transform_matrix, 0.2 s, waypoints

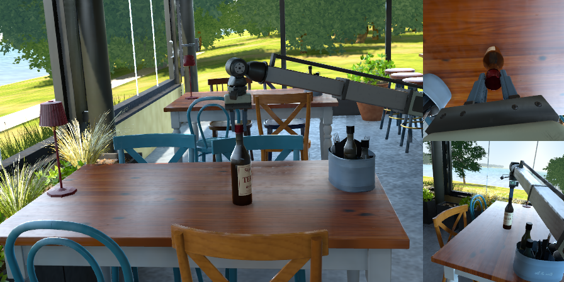R 475 -925 1059, 0 -1 -100, 14 -99 1, 31. Camera 2374 -713 1442, -96 -16 -22, -15 99 -6
matrix: 0.991 0.136 -0.001 0.475 0.136 -0.991 -0.005 -0.925 -0.002 0.005 -1.000 1.059; gripper: 0.031

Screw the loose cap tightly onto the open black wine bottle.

matrix: 0.991 0.136 -0.001 0.476 0.136 -0.991 -0.005 -0.925 -0.002 0.005 -1.000 1.058; gripper: 0.044
